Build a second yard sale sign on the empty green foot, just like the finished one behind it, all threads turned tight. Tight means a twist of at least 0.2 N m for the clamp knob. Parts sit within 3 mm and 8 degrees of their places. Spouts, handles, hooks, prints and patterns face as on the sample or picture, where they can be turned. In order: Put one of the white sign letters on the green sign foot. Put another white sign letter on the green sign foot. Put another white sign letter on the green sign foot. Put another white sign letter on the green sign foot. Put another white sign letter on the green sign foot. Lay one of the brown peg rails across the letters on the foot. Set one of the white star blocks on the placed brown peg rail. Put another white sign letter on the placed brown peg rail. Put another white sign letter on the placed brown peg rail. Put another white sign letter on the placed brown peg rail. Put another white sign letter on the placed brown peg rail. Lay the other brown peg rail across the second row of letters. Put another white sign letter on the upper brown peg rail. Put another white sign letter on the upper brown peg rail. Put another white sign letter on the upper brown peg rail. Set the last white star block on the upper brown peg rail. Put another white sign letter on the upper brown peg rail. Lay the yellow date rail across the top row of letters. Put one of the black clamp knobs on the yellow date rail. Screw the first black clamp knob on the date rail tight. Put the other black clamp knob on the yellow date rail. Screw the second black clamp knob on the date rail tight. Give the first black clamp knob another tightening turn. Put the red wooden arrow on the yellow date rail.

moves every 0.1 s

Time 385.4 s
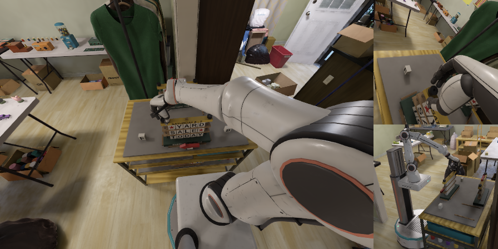C552 R466632365501600501429500570040t521535676i533597678m509597678r486557594l469556584e539527263 E494553

R501500500499482501500
R501500500499481500500
R501499500500481500500
R501500500500480501500
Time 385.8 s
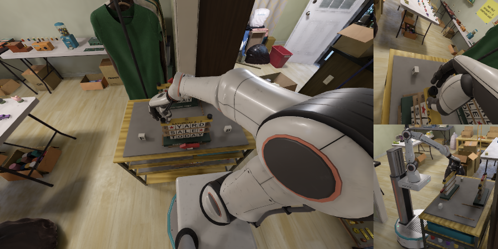C552 R466632365501600501412500547040t521535676i533597678m509597678r486557594l469556584e536526268 E494553

R502500500499474501500
R502500500499468500500
R501500500499469500500
R501500500499482500500
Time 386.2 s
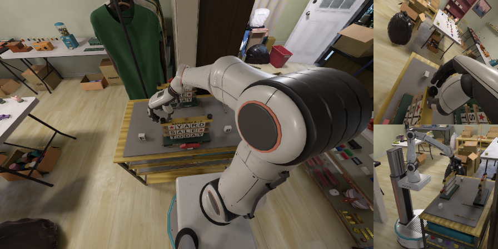C552 R466632365500600501400500506040t521535676i533597678m509597678r486557594l469556584e532527279 E494553

R501500500499494500500
hold
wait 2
Rt500499500i500501500
R502500499500501500500t500505500i500495500m500494500
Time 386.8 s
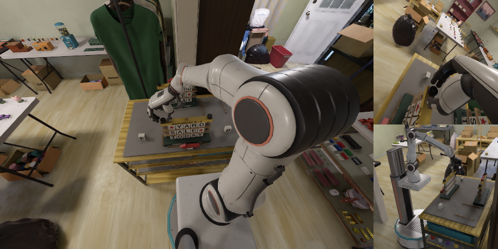C552 R466632366500600500400500504040t521535676i533597678m509597678r486557594l469556584e531527281 E494553

R501500499500502500500t500510500i500489500m500489500
R501499499500503500500t500510500m500488500
R501499499500503500500t500510500i500489500m500490500
R501499500500503500500t500502501i500501500m500499500
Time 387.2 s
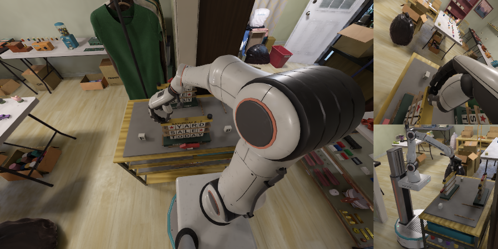C552 R466632365500600500400500508022t521543677i534587678m509588679r486557594l469556584e532527280 E494553

R502499500500503500500t501503499i500499499m500498498r500500498l501500499
R502500499t501510497i499496498m500495497r500500496l501501496
R501500499501504500500t501511496i499494498m500493497r500500496
R501499500500514500500t501512497i499491498m500491497r500500496l501501496
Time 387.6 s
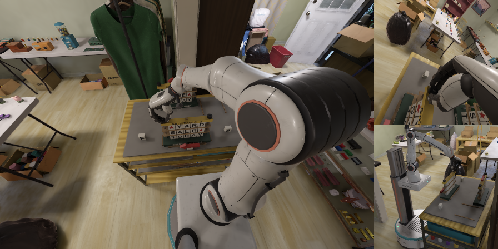C552 R466633365500600500401500511021t521545676i534587678m509588678r486557591l470557582e532527278 E494553

R501499499500524500500t501509498i499493499m500493498r500500496l501501497
R501498499501528500500t501510497m500492497r500500496l501501497
R502499499501527500500t501513496i498493498r500501496l500501497
R502499499501523500500t501515496i498492497m499491496r500501496l500500497
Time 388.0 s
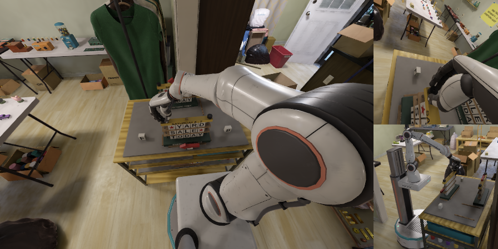C552 R466633366500600499413500549020t522545676i534586678m509587678r486557586l470558577e536526269 E494553

R502499499501518499500r500501496l500500497
R501499499501517499500r499501496l500501497
R501499499501517500500t501514496l500501497
R501498499501516500500r499502498
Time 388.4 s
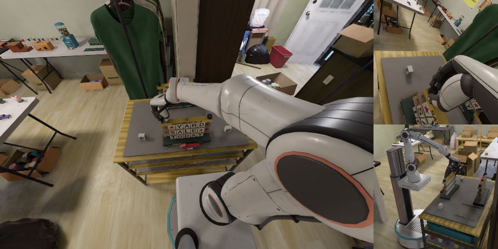C552 R466633365500600499427500569020t521545676i534586678m508587678r486558582l469559574e538526264 E494553

R501498499500516499500
R501499499500516499500
R501499499501516500500r500502499
R501498498501516500500
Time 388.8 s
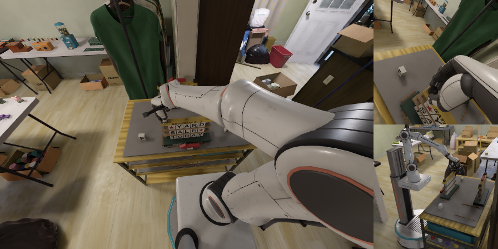C552 R466633365500600500449500586020t521545676i533586678m508587678r486560580l469559572e540527262 E494553

R501499498500517499500
R501499499500516499500
R501499499500516499500
R501499498500520499500
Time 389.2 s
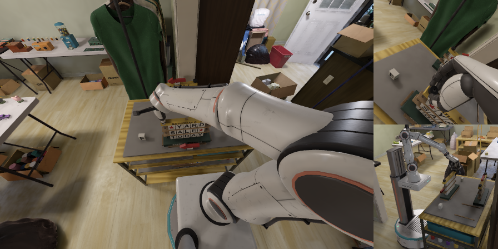C552 R466633365499600500473500596020t521545676i533586678m508587678r486561580l469559572e540527263 E494553

R501499499500526499500
R501499499500530499500
R501499499500533499500
R501499499500540498500
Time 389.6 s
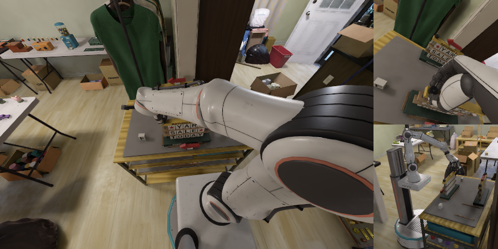C552 R466632366499600500516500599020t521545676i533586678m508587678r486561580l469559572e536526269 E494553

R501499499499546498500
R501499500499550499500
R501499500499552499500
R501499499499554498500
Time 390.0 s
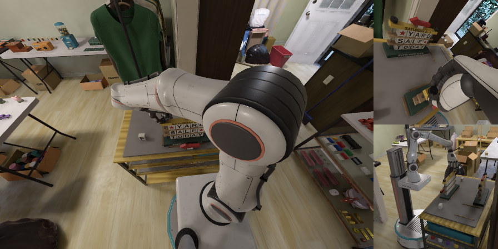C552 R466632366499600501578501562020t522545676i534586678m508586678r486561580l469559572e519529282 E494553

R502499499499554498500
R502499499499554499500
R502499499499555500500
R502499498498554500500
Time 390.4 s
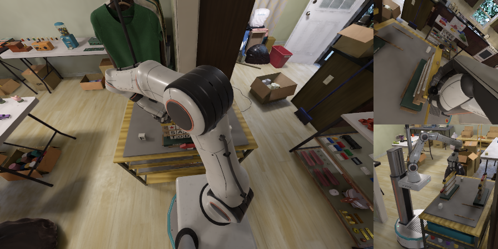C552 R466632366500600502599500485020t522545676i533586678m508586678r486561580l469559572e505537298 E494553

R502499498498554500500
R501499499499554500500m500493498
R501499498499554501500
R502499498499552501500
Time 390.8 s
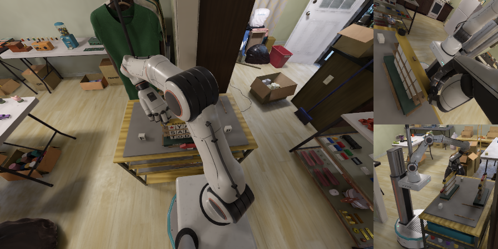C552 R466633366501600501565500424020t522545676i533586678m508586678r486561580l469559572e504544310 E494553

R502499498499549501500
R501499499499535501500
R501499499500514502500
R501499498500503502500
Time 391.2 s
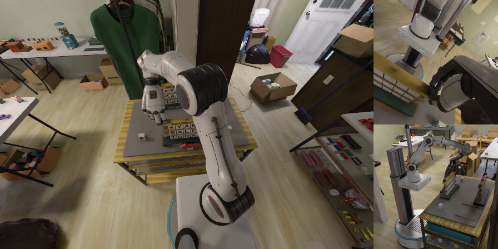C552 R466633365502600500511500401020t521544676i533586678m508586678r486561580l469559572e509543313 E494553

Rt502512497i499494499m500494498
Rt502510498i499495499m500496498l500501500
R501499499500501501500t501504499i500498499m500498499l500501500
R501499499500502500500t499500500i500500499m500500499l500499500
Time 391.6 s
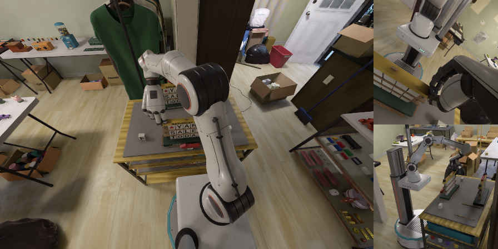C552 R466632365500600500510500400021t521544676i534586678m509586678r486561580l469560572e509543313 E494553

R501499499500502500500t500499500i500501500m500501500l500499500
R501499499500502500500t500499500i499502500m500502500
R501499499500503500500t500498500i499503500m500502500
Rt500496500i500504500m500504500
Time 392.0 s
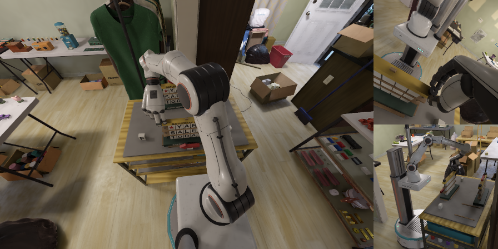C552 R466632365501600500506500400025t520542677i533588678m509588678r486561580l468559572e509543313 E494553

R501499499500487501500t501492500i500510500m500510500r500497504l501498505
R502499498500467501500t501494500m500508500r500498505
R501499498500454500500t501497500i500505500r500497510l501498509
R500499499500449499500r500500506l501499506
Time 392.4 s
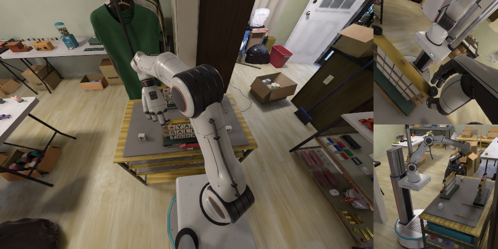C552 R466633365499600500537500407041t521535677i533597678m509597678r486559584l469557577e505544311 E494553

R500499499500449499500t500501500r500499503l501500504
R501499498500449499500r500500503l501500502
R501498499501449499500l501500502
R501498499501449499500r500500503
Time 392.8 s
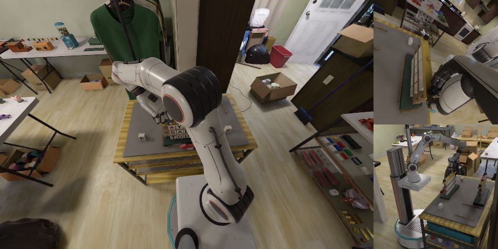C552 R466633365499600500595501468040t521536677i533597678m509597678r486558591l470556583e503540301 E494553

R501498499500450499500r500500503l500500502
R501498499500450500500r500499502
R501498499501449500500
R501498498501448500500
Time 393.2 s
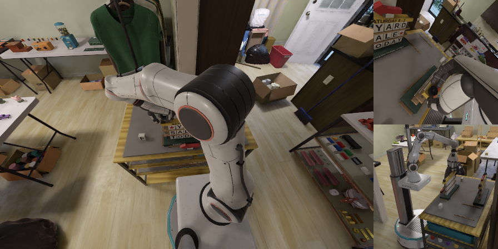C552 R466633366500600499594501534040t521536677i533597678m509597678r486557593l469556584e513531287 E494553

R500498498501449501500
R501498499501451501500
R501498499501450501500
R501498498500450501500
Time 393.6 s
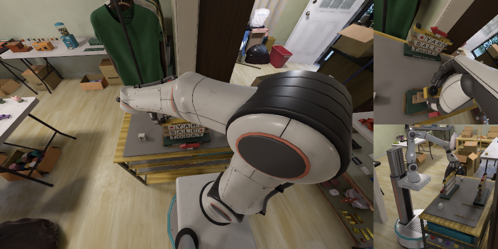C552 R466633366501600499536500593040t521536677i533597678m509597678r486557594l469556585e530527273 E494553

R501498498501457502500
R502498499501468502500
R502498500501476502500
R502498501501478501500
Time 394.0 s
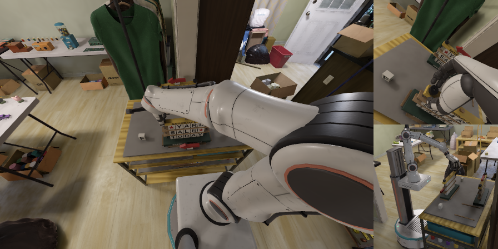C552 R466633365501600499483501598040t521536677i533597678m509597678r486557594l469556585e539526265 E494553

R502498501500479501500
R502499500500481501500
R501498501501483502500
R501498501501483501500
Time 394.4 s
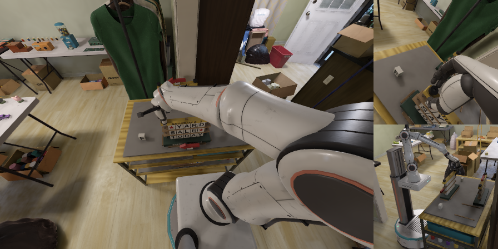C552 R466633365501600500454500589040t521536677i533597678m509597678r486557594l469556585e540527262 E494553

R502499501500484501500
R502499501500484501500
R502499500500484501500
R501499500499483501500
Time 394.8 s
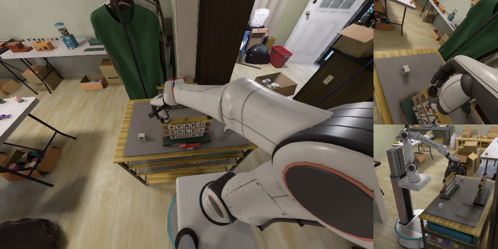C552 R466633365501600501433500574040t521536677i533597678m509597678r486557594l469556585e539527263 E494553

R501499500499482500500
R501500500500481500500
R501500500500481501500
R501500500499480501500
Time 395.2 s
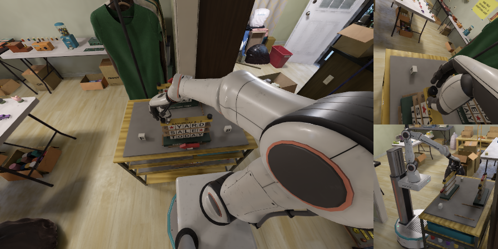C552 R466632365501600501415500553040t521536677i533597678m509597678r486557594l469556585e536526267 E494553

R501499500499476501500
R501500500499470500500
R501500500499468500500
R501500500499478500500
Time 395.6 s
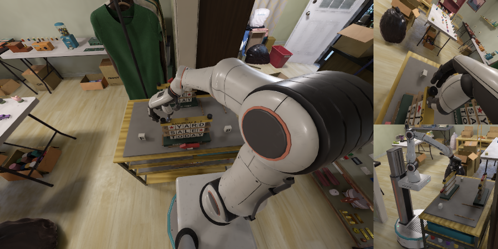C552 R465632365500600501401500512040t521536677i533597678m509597678r486557594l469556585e532527278 E494553

R502500500499491500500
hold
hold
hold
hold
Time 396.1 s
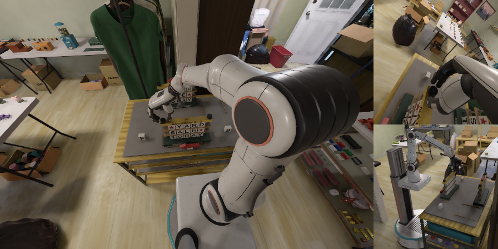C552 R466632365500600500400500504040t521536677i533597678m509597678r486557594l469556585e531527281 E494553

R501500499500501500500t500504500i500496500m500495500
R501500499500502500500t500505500
R501499499500503500500i500495500m500495500
R501499500500503500500t500504500i500495500m500495500
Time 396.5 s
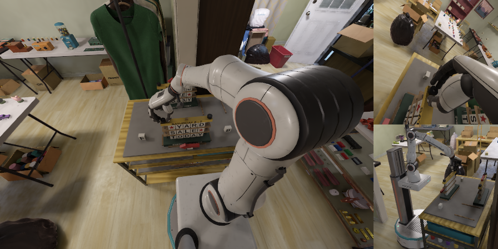C552 R466632365500600500400500508030t522540677i533592678m509592678r486557594l469556585e532527280 E494553

R501499500500503500500t500504500i500495500m500495500
Rt500504500i500495500m500495500
R501498499501502500500t500504500i500499500m500495500
R501499499501503500500t500504499i500497499m500497499
